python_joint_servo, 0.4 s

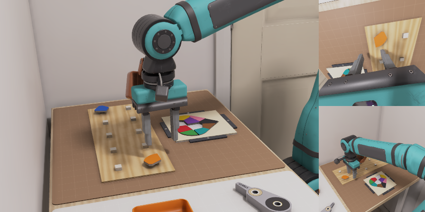R joints 13 -19 126 -1 73 93, 439 -88 50, -1 -1 -100, 97 -26 0, 50. Camera 895 640 457, -49 -79 -36, -84 54 -5
arm.servo_j([0.223, -0.328, 2.202, -0.011, 1.270, 1.616])
arm.gripper.move(0.050)

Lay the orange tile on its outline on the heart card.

arm.servo_j([0.155, -0.263, 2.160, -0.004, 1.242, 1.696])
